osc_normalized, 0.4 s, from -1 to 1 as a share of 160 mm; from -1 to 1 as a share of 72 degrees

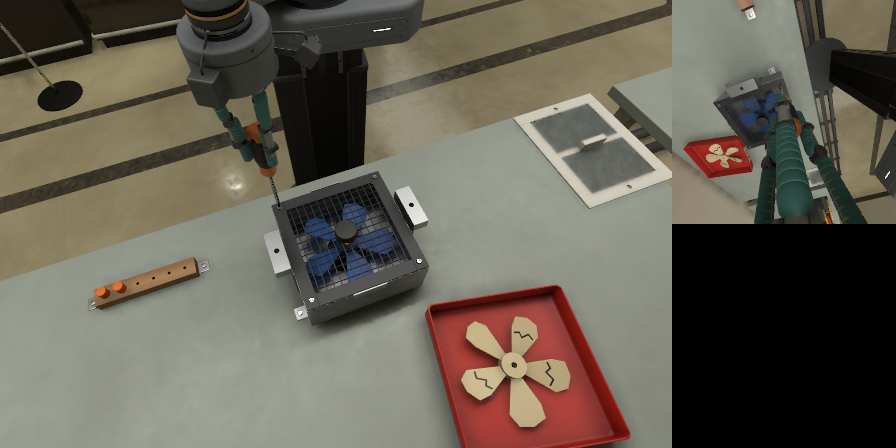R 408 -132 253, 0 0 -100, -82 -58 0, 31. Base. Camera 807 -63 687, -50 4 -86, 15 99 -4

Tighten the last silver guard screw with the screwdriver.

[-0.004, -0.003, -0.001, -0.002, 0.000, 0.699, 0.67, 0.000, 0.000, 0.000]
